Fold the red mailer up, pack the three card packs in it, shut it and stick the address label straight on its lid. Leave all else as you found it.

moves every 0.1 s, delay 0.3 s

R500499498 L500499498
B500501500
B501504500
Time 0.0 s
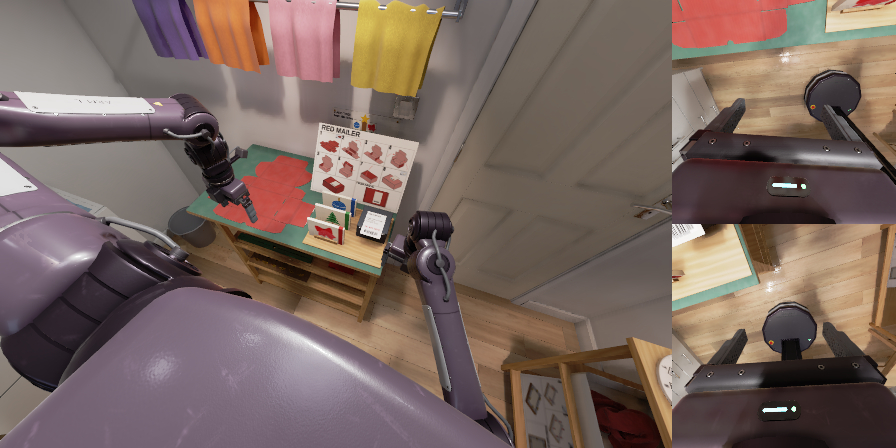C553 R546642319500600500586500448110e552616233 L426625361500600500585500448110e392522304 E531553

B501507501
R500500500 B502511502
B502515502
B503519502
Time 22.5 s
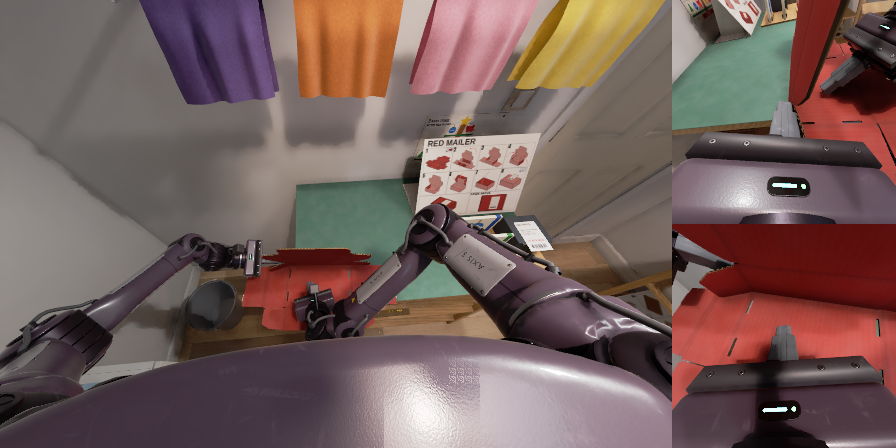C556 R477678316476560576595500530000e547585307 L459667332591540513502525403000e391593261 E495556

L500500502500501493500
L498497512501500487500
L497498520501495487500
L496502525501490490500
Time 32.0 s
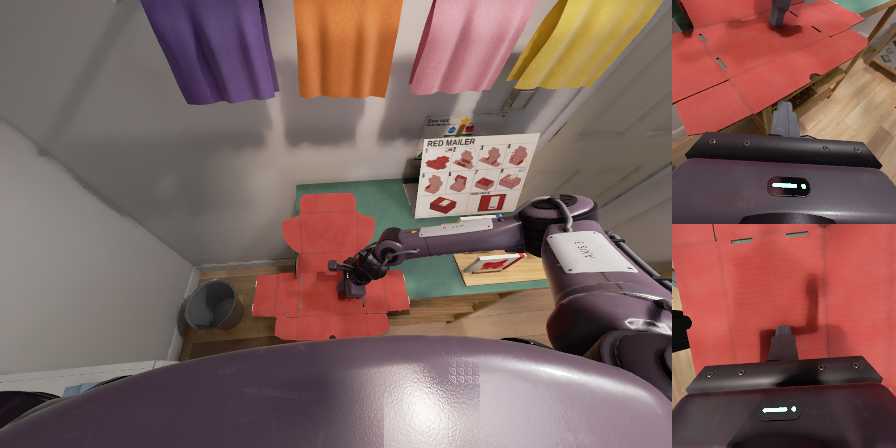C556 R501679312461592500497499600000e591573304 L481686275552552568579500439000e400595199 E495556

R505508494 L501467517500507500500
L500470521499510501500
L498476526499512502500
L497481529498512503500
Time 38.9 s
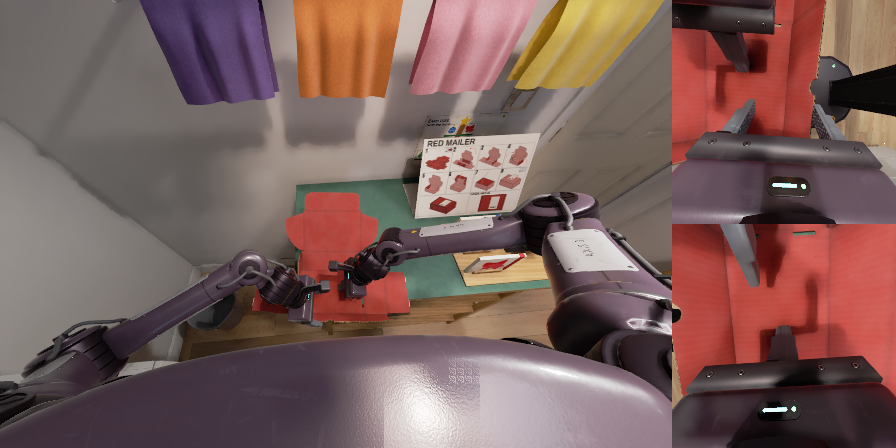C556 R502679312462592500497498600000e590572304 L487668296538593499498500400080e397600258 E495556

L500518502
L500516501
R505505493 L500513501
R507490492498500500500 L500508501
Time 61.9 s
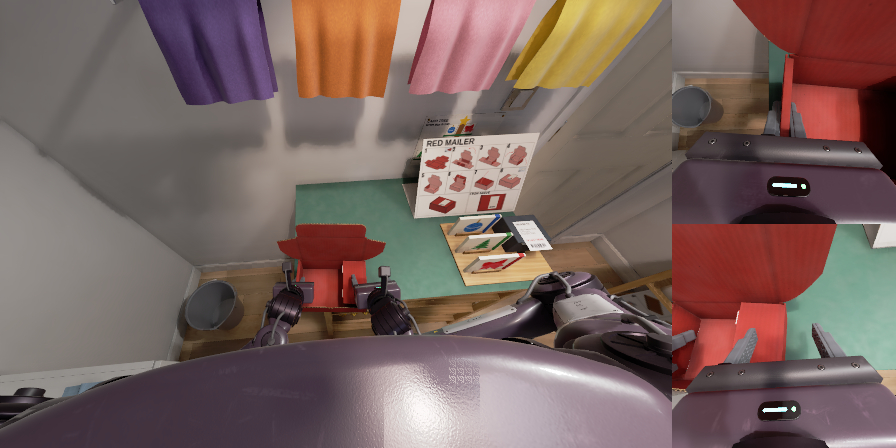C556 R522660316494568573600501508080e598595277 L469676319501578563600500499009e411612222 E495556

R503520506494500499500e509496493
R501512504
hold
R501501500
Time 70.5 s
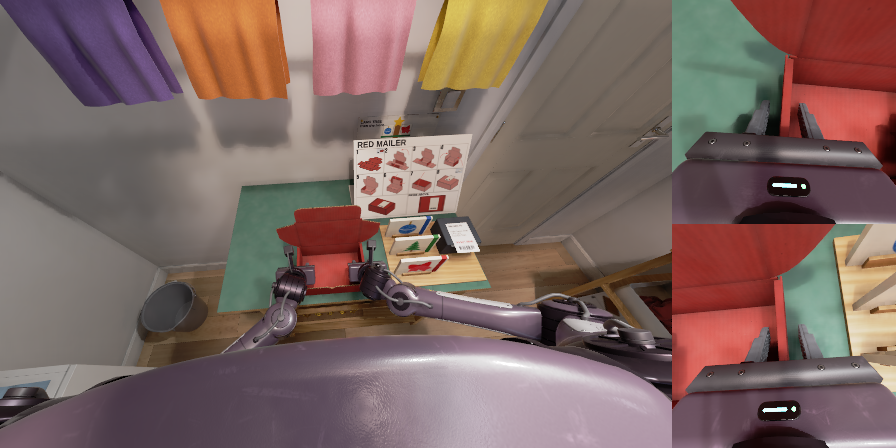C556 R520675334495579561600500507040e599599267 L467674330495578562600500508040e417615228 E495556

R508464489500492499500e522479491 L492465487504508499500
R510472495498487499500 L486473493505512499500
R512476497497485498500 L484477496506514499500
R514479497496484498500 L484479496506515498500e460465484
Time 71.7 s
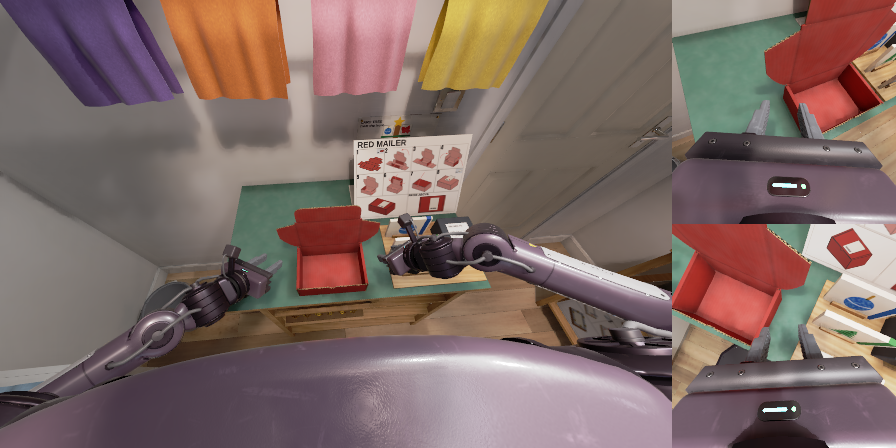C556 R536640326472585544581497558040e622571260 L454639320536561570590497456040e377579218 E495556

R519497499500482495500 L498485508507516493500
R519499500501482495500 L500486510507516492500
R519501500502483495500 L502488511506516491500
R519502499502483495500 L504489512506516490500
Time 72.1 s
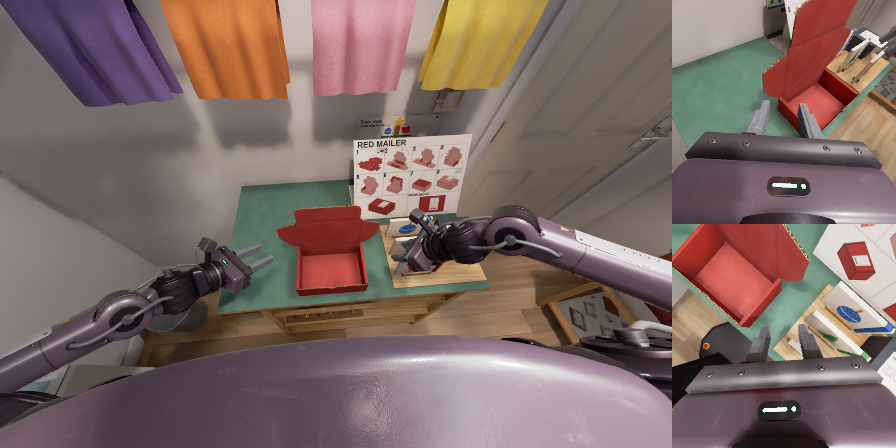C556 R544638325466588534561493579040e626560258 L451631323559551563575496434040e369562224 E495556

R518503500502482494500 L505488513506515490500
R519503500502482494500 L506488514506515490500
R519502500502483495500 L506489514505515490500
R519502500502483495500 L505489513505515490500
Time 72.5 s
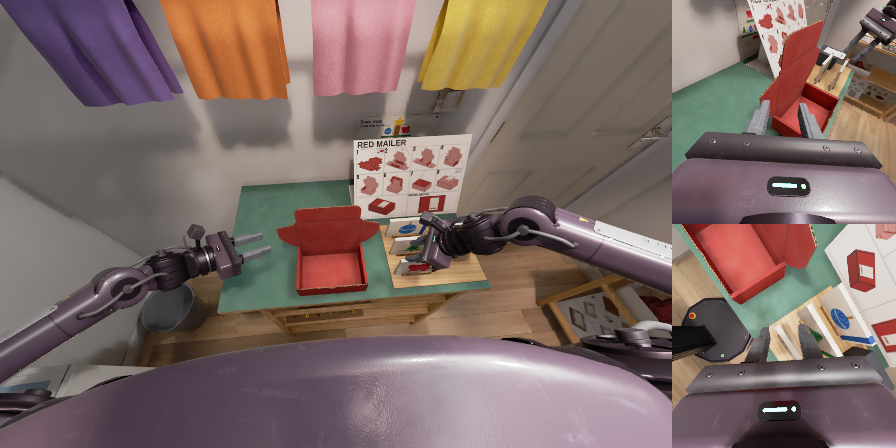C556 R552638326465590527537487592040e627554257 L452626328579535551556494417040e371569227 E495556

R519502500503482495500 L504489512506516491500
R519502500503482495500 L504489512506516491500
R516502500502486495500 L504489513506515490500
R508501499501493497500 L504489513506515490500
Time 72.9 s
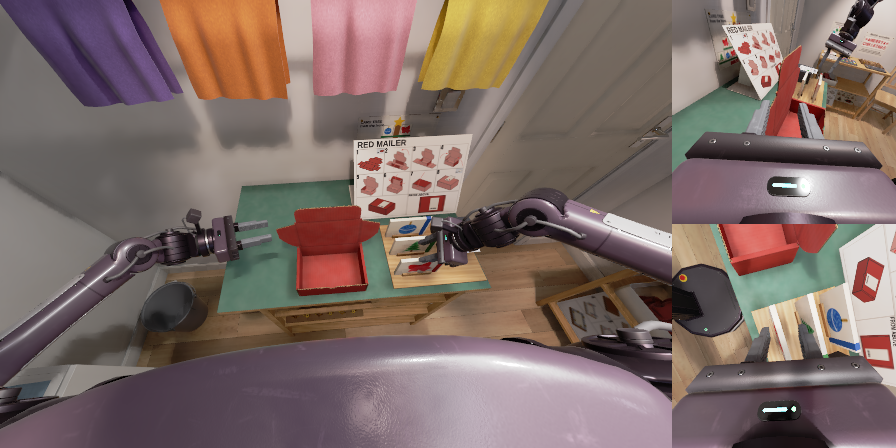C556 R560640326466592521510482598040e627551256 L454622335593518533534494406040e375580237 E495556

L503490511505513492500
L501493505
R500499498500500500500
L500499497500500500500
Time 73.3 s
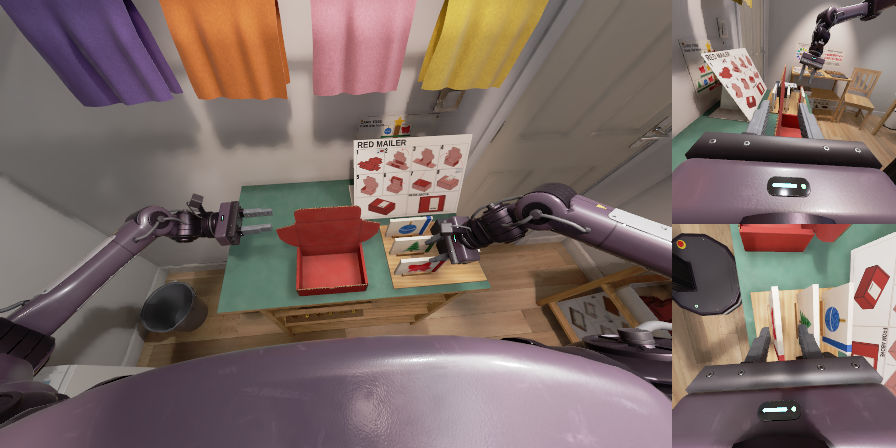C556 R566641326468593517492479597040e627551256 L456617341599502511511499401040e381583256 E495556

hold
hold
hold
hold
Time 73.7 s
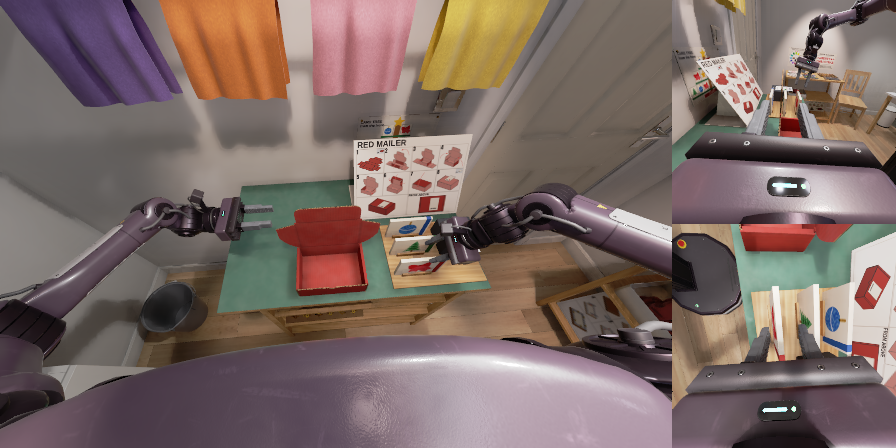C556 R566640326468593517492479597040e628550256 L456616341600500508508500400040e382582262 E495556

hold
L501498498
hold
hold
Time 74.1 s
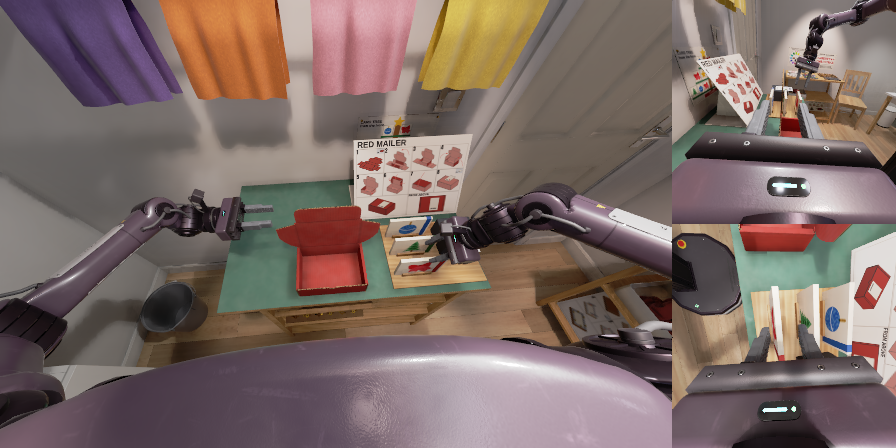C556 R566641326468593517492479597040e627551256 L456617342600500508508500400040e382582262 E495556

hold
R500514499494501500500
R499528498489501499500
R499530499489501499500
R500526499491501499500
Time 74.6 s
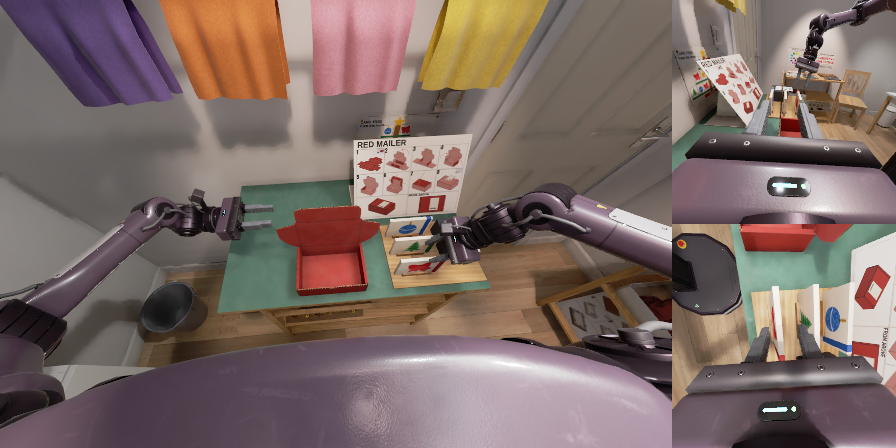C556 R566641326468593517492479597040e627550256 L456616342600500508508500400040e382582262 E495556

R499522497493500499500
R499518497495500499500
R500510498
R500503499499500500500
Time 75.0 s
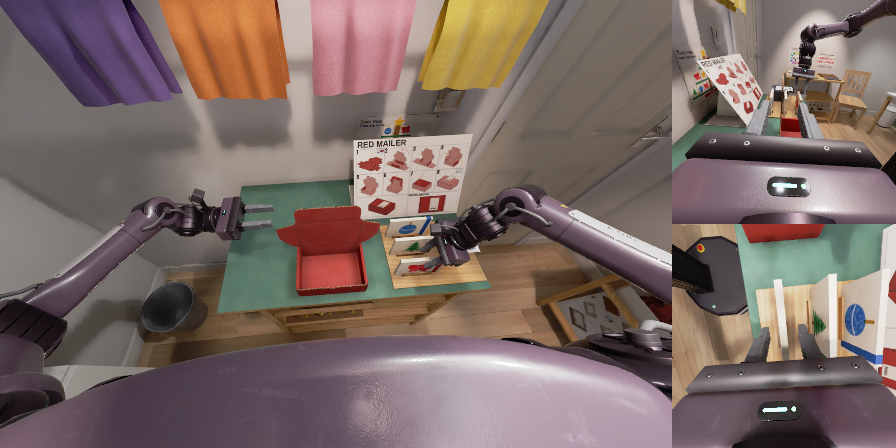C556 R566653326469595503493495600040e623566262 L456616342600500508508500400040e382582262 E495556

hold
hold
hold
hold
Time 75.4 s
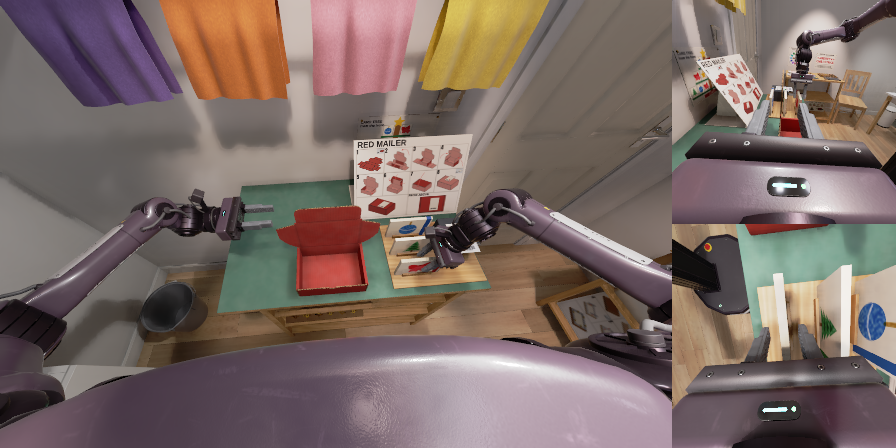C556 R566658326469595498493500600040e621571265 L456616341600500508508500400040e382582262 E495556

hold
R501498498
hold
R500499499
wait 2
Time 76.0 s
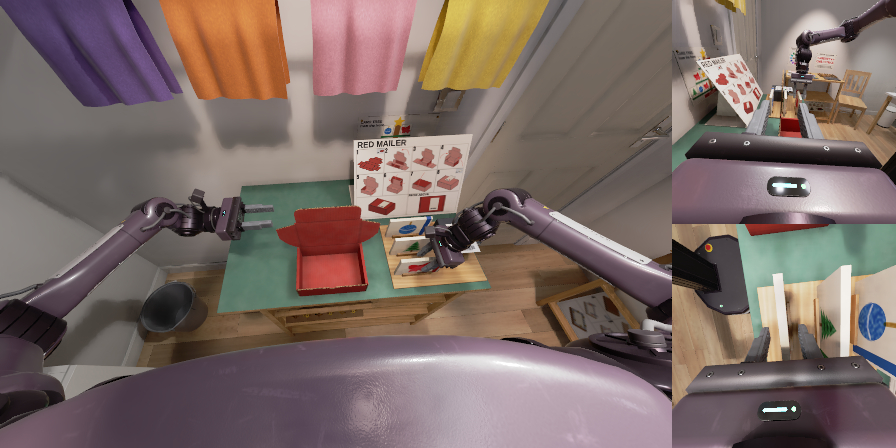C556 R566658326469595498493500600040e621571265 L456616341600500508508500400040e382582262 E495556

R500499499500500500460
hold
hold
hold
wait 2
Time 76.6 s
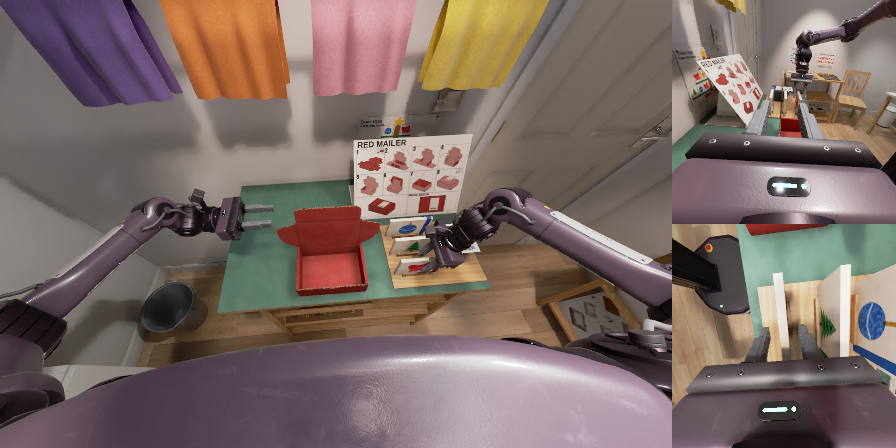C556 R566658326469595498493500600040e621571265 L456616342600500508508500400040e382582262 E495556

hold
hold
R499492499501500500500
R498477500502500500500
R496468505506500500500
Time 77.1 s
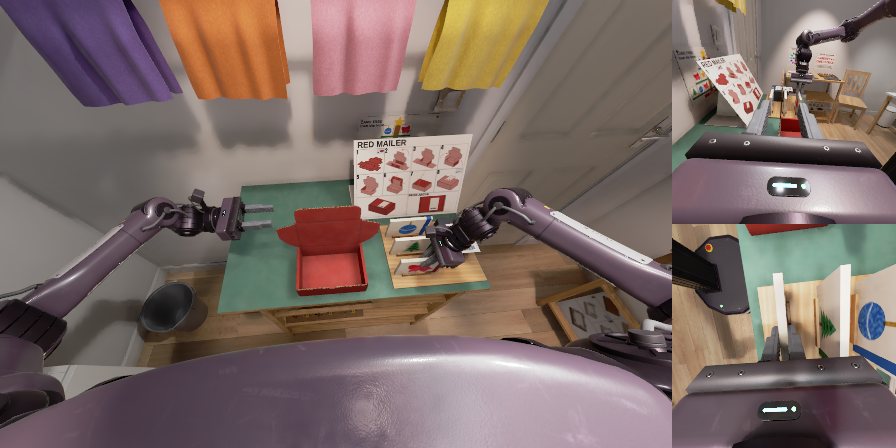C556 R566658326469595498493500600010e621571265 L456616341600500508508500400040e382582262 E495556

R491468514513500501500
R484472517517499501500
R475474517518499502500
R464479512516500502500
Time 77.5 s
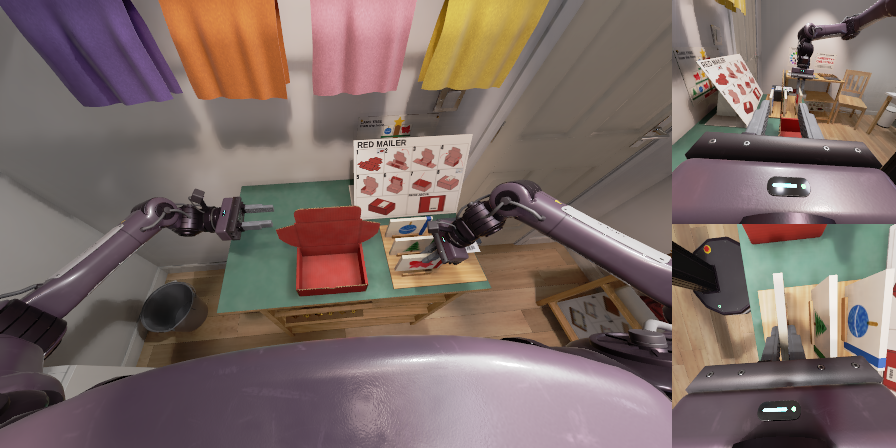C556 R565650327469595502493496600010e622567263 L456616341600500508508500400040e382582262 E495556

R454487504512500501500
R447493497508500501500
R445496494505500501500
R446498493504500500500
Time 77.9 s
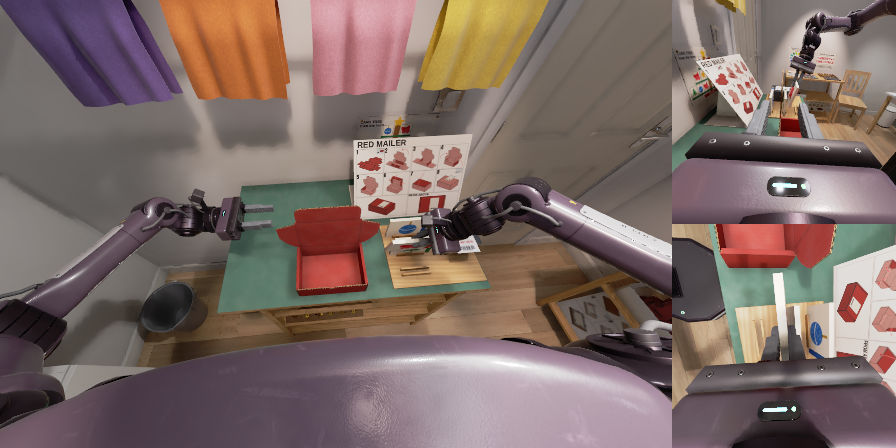C556 R554639334467591525493471595010e624563261 L456616342600500508508500400040e382582262 E495556

R446498493505500500500
R446497493505500501500e468531526
R447497493504500501500 L500499498
R449502494504499500500
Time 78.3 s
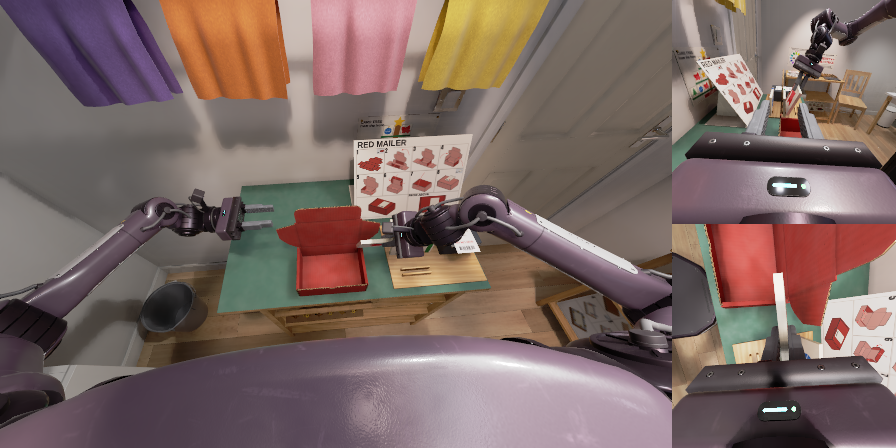C556 R530637333467588534493462592010e616577269 L456616342600500508508500400040e383582262 E495556

R452509495504499500500
R464520498503500501500
R481532502
R494538504501500501500
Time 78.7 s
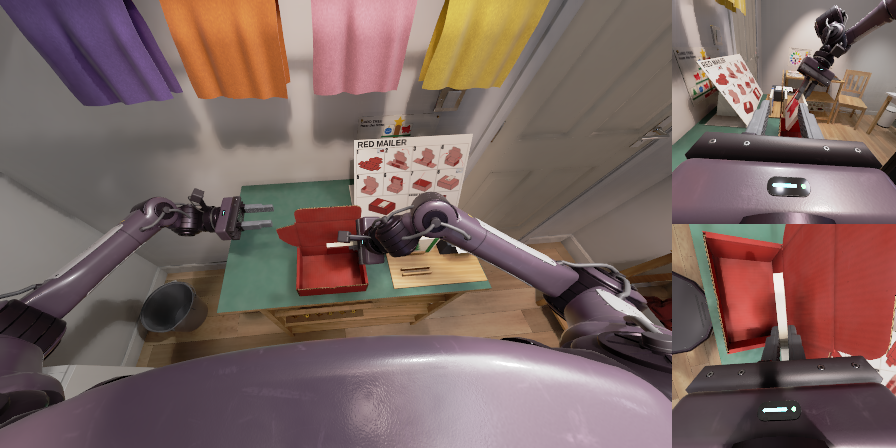C556 R507637331466585539493456589010e601591279 L456616341600500508508500400040e383582262 E495556

R501536505
R504530504
R503522503
R502514502
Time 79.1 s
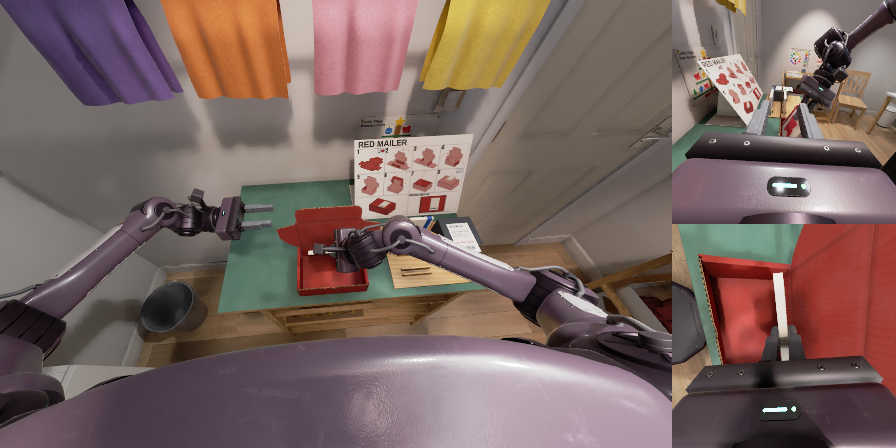C556 R496650331466584542493454588010e595597279 L456616341600500508508500400040e383582262 E495556

hold
hold
hold
hold
